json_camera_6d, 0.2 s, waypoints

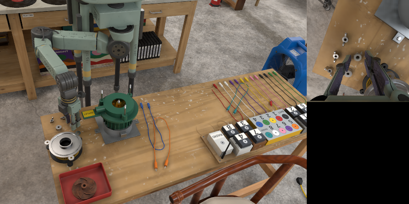R -369 93 1252, -12 72 69, 80 48 -36, 38. Base. Camera 998, 13 -72 -69
{"arm": {"position": [-0.369, 0.093, 1.252], "rotation": [0.585, -0.508, 0.633, 0.802, 0.479, -0.357], "gripper": 0.038}, "base": [0.000, 0.000, 0.000]}

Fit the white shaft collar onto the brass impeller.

{"arm": {"position": [-0.370, 0.096, 1.256], "rotation": [0.585, -0.507, 0.633, 0.802, 0.479, -0.357], "gripper": 0.016}, "base": [0.000, 0.000, 0.000]}
